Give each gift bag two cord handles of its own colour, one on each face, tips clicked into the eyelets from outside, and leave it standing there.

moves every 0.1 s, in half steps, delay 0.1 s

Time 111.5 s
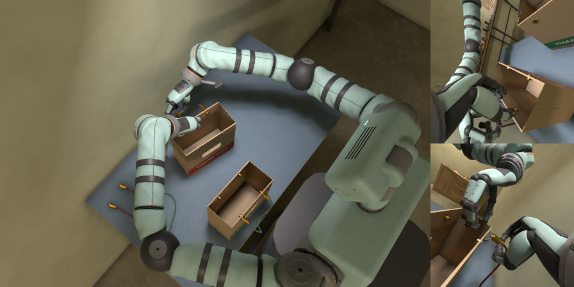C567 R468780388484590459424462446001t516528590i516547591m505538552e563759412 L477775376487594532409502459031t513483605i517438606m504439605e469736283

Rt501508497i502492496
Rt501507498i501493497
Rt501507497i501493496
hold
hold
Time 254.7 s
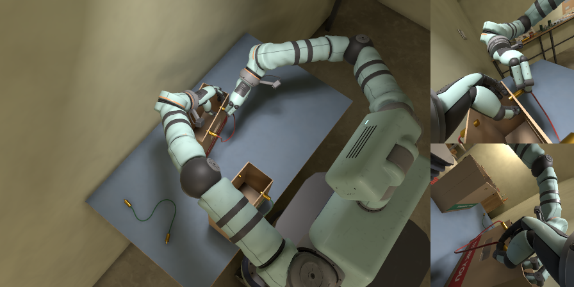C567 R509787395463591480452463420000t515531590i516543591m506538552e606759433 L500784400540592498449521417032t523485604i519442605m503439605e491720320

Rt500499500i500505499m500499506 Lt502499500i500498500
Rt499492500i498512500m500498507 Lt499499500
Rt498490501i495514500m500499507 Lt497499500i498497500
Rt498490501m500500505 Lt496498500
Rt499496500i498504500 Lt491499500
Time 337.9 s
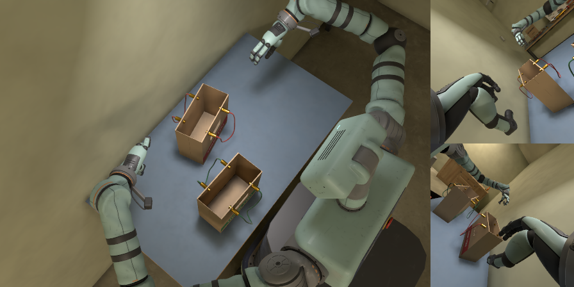C567 R534765430467591474430458443045t512511605i518568606m503568605e630756437 L452761350511591540476542412028t513489591i513432591m505464562e465760251

done
